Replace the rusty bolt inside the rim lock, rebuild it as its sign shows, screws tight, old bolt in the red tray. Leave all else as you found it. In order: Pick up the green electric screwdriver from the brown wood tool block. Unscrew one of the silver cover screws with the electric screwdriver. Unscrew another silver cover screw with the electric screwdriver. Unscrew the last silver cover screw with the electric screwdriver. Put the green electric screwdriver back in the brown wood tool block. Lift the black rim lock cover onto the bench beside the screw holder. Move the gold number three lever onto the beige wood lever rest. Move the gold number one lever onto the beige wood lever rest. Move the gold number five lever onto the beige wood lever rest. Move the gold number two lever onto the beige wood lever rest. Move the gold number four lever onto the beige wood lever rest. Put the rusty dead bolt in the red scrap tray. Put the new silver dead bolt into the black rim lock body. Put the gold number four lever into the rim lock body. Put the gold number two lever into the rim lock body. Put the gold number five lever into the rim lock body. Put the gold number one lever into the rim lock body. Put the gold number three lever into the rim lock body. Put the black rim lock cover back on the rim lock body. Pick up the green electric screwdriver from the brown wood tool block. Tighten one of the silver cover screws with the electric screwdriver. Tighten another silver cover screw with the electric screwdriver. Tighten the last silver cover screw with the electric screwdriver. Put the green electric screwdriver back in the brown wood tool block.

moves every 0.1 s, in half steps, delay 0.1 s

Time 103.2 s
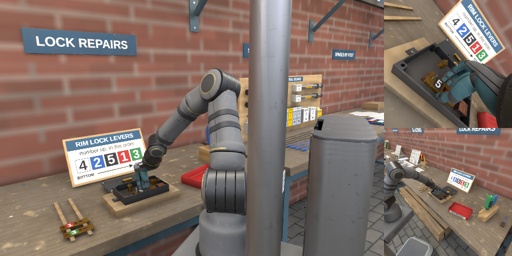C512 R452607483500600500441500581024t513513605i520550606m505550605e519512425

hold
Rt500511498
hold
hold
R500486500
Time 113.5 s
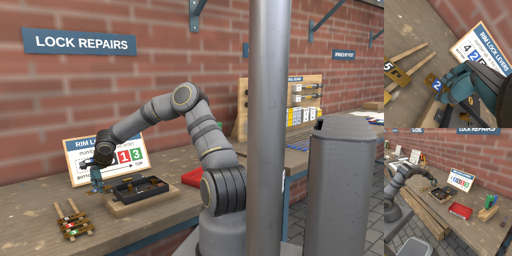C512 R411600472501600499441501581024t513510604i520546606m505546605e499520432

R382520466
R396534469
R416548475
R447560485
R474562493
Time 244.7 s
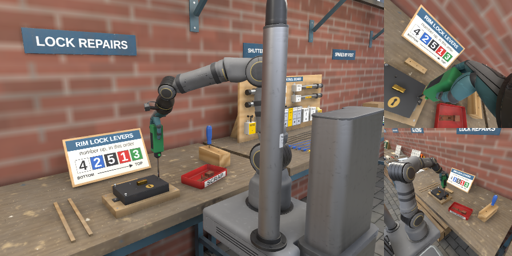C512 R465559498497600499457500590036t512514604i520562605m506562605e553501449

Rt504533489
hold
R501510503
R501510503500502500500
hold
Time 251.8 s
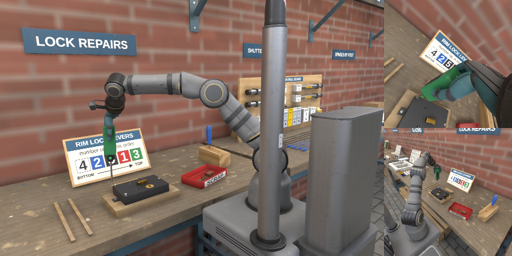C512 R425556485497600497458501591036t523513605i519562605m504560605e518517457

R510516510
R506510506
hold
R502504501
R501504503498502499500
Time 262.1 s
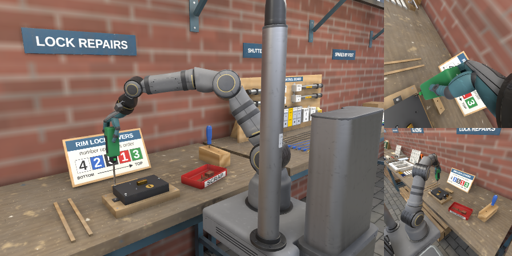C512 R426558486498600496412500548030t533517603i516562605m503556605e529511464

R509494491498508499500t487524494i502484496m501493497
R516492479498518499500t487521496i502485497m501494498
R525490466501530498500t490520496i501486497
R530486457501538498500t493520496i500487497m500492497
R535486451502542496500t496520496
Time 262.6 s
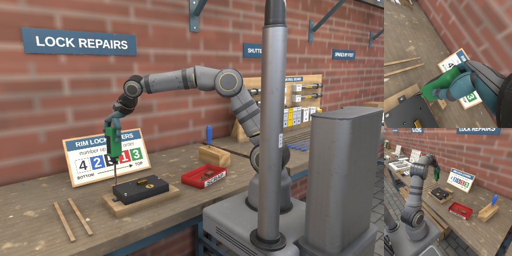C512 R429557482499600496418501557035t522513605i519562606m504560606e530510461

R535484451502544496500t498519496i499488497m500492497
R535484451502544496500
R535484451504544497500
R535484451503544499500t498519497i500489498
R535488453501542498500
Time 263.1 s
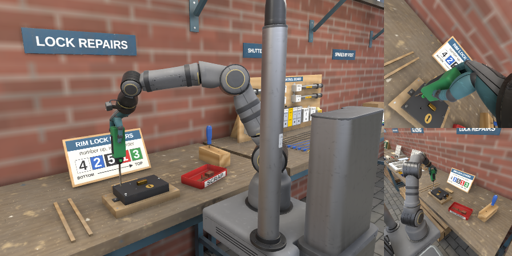C512 R436555472500600498440501580036t521513605i519562605m504560605e533507453

R528498461501536498500t499518497m500493498
R522506471501526498500
R514508483501516498500i499490498
hold
hold
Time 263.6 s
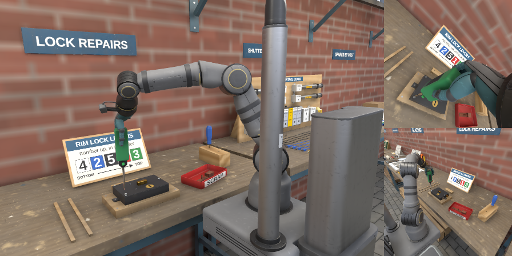C512 R441555465500600499458501591036t521512605i519562605m504560605e533507450

hold
R503506504
R504514505500502500500
R504520505
R503516504
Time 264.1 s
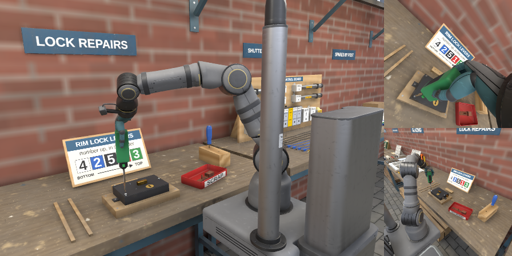C512 R441557465500600499459501591036t521512605i519562605m504560605e532507450

R501510503t500518497
hold
hold
hold
R504502502t500527493i499486496m500489496
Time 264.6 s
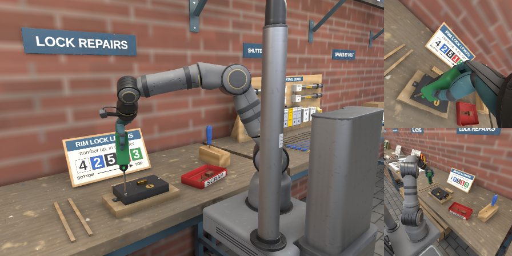C512 R441559465500600500459501591036t521512605i519562605m504560605e532507450

R504506502t501535489i499482495m500485494
R502508501t501535488
R501508503i499481495
Rt497534489
R501508503
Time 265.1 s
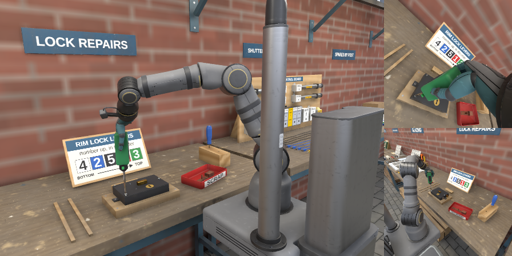C512 R441559465500600500459500591033t526514604i518562605m504558605e532507450

hold
R502510501498502499500
Rt494533489m501488495
hold
R499510502
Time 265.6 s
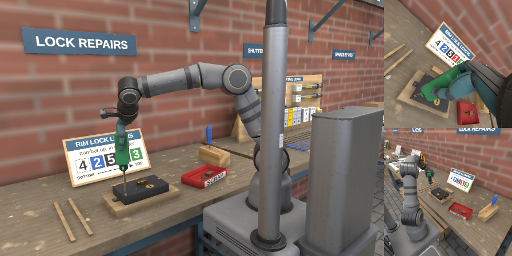C512 R441559465500600499460501592033t526514604i518562605m504558604e532507450

hold
hold
Rt494533489
hold
R501510503
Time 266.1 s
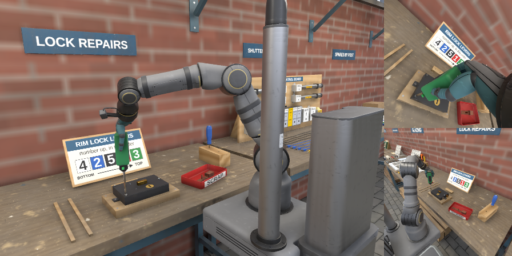C512 R441559465500600499460501592034t525514604i518562605m504559604e532507450

hold
R501510503499502497500
hold
Rt494534489
hold
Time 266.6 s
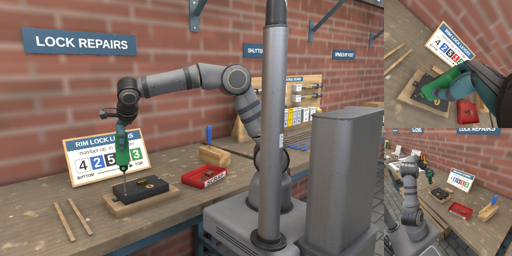C512 R441559465500600499461501592034t524514604i518562605m504559604e532507450

R502510501
R502510501500502500500
hold
hold
R499510502
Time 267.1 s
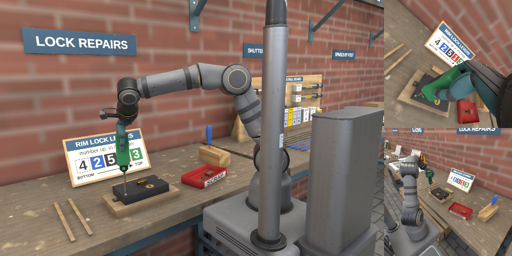C512 R441560465500600499461500592035t522514604i518562605m504560605e532507450

hold
hold
R501512503
hold
R501510503
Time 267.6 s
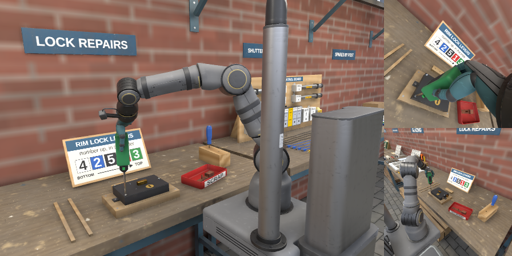C512 R441560465500600499461500592035t522514604i518562605m504560605e532507450

R501510503499502497500
hold
hold
hold
R501510503t502534489m499484495
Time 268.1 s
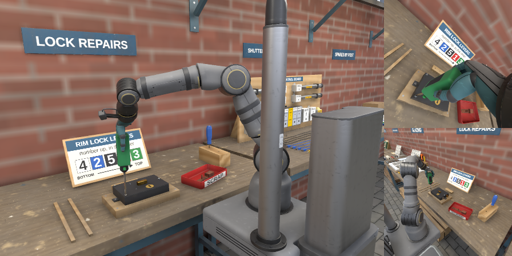C512 R441560465500600499462501592036t517513605i519562605m505561605e532507450

hold
Rt507535488m499482494
hold
R502510505498504499500t513536488i499484495m500483494
R502512505t516537487
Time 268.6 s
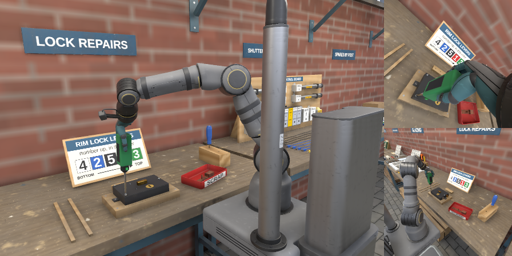C512 R441560464500600499461500592036t508512604i519559605m504562605e532507450

Rt519538487m499482494
R502510505
R500498504500500500500
hold
hold
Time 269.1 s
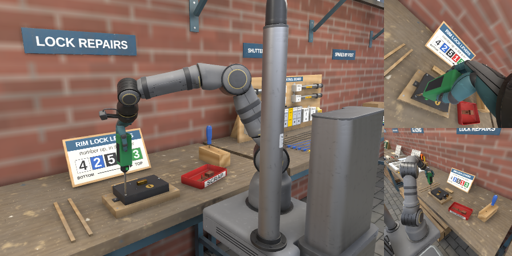C512 R441560465500600499460500592036t510511604i520558605m505562605e532507450

R501500503
Rt518538487i497484495
R501498503498498499500
R501496503500486500500
R501494503500474500500
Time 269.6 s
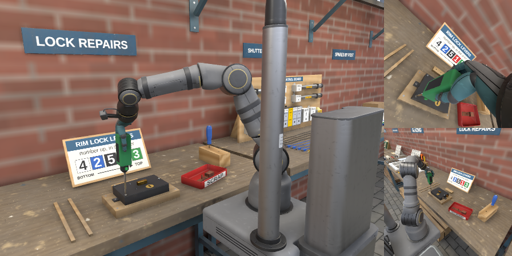C512 R441560464500600499457501590036t512511605i519559605m505561605e533507450

R501494503500466500500
R501494503500464500500
R502494501500462500500
R502494501500462500500t510537487m500486495
R502494501497462501500
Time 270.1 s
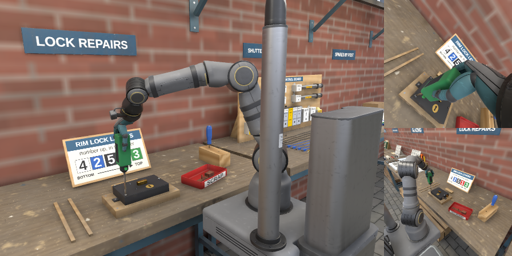C512 R441560465500600500435500576035t522512605i519560605m504559605e538505450

R502492501497462501500
R502486501499460502500
R502482501500466500500t502534488i499481494
R502482501500478500500
Rt496531490m501491496
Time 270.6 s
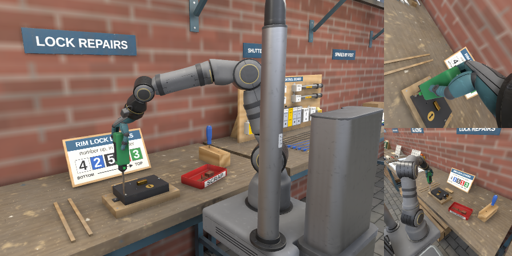C512 R441558464500600500417500555030t534516603i517561605m503555604e542503450

Rt492530491
Rt490530492
hold
Rt489530491
hold
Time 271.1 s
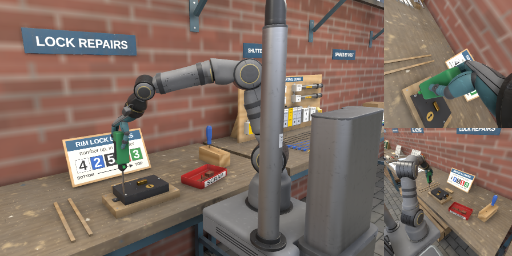C512 R441558465500600500415501553030t534516603i517561605m504556604e543503450

R501494503t488526494i501484496m500493498
R501486503t487523495i501485496m500494498
R509476516500502500500t487521496i501486497m500495498
R525466543500512500500t489520496i501487497
R541466576500522500500t492520496
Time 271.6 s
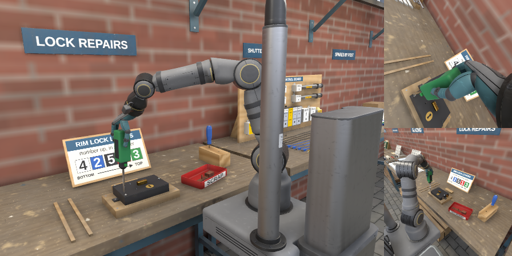C512 R441556466500600500416501554035t524514605i518562605m504559606e543503450

R555474605500532500500t495519496i500488497
R562486617501536498500t497519496m501492497
R565492624501538498500
R567494625501540498500i500489498
R567496625501540498500t499519497
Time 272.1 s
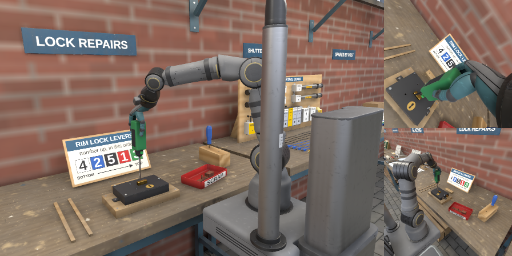C512 R452552487501600500430501571036t521512605i519561605m505560605e548502450

R567496625501540498500
R567496625501538498500
R567496625503538499500i499490498
R565496624503538499500
R568496623503540499500
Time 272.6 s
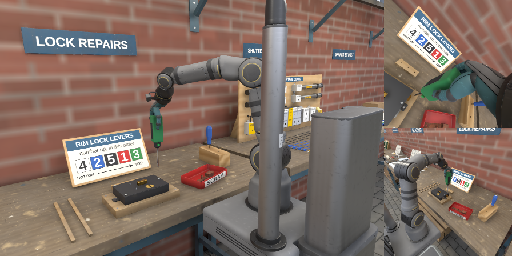C512 R466552512502600500453501588036t521512605i519561605m505560605e549502453

R571496622501540498500
R578496617501540498500t500518497m499493498
R585496612501542498500
R592496604501542498500
R602496598501544498500
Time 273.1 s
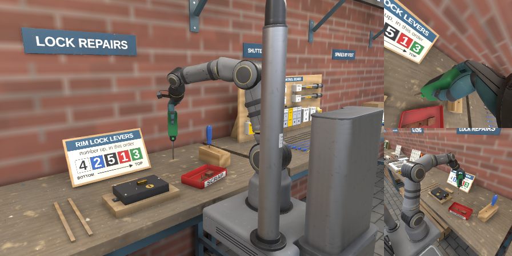C512 R481551537503600500480501598036t522512605i519562605m504560605e547503459

R606498591501544498500
R609498588502544496500
R611498585500542496500
R611498585500542496500
R612498583501542498500
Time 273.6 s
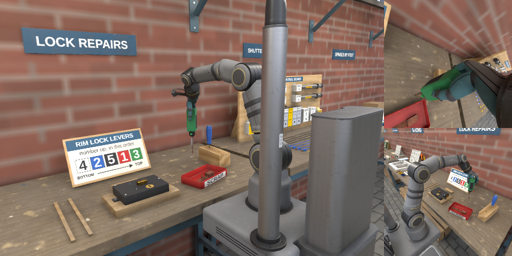C512 R503551555505600499511500599036t522512605i519562605m504560605e546505464

R612498583501544498500
R612498583501544498500
R611500585501544498500
R605506579501540498500
R589514566501534498500
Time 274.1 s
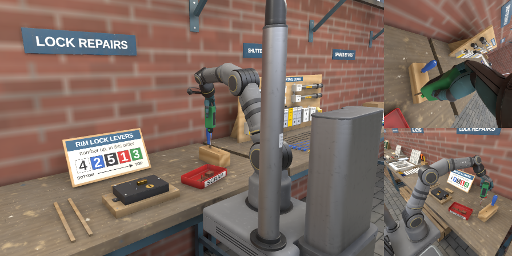C512 R526552573505600497541500591036t522512605i519562605m504560605e545509475

R565518548501526498500
R536514526
R514508512
R504502502
hold
